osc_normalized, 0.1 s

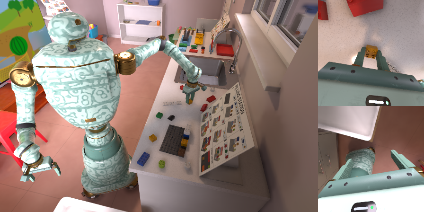R 362 -241 335, 0 0 -100, 0 -100 0, 110. L 105 631 452, 1 0 -100, 38 -92 0, 32. Base. Camera 965 169 1196, -74 21 -64, 27 96 1

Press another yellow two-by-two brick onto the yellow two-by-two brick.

[0.000, 0.000, 0.000, 0.000, 0.000, 0.000, -1.00, 0.000, 0.002, 0.001, 0.000, 0.000, 0.000, 1.00, 0.000, 0.000, 0.000]
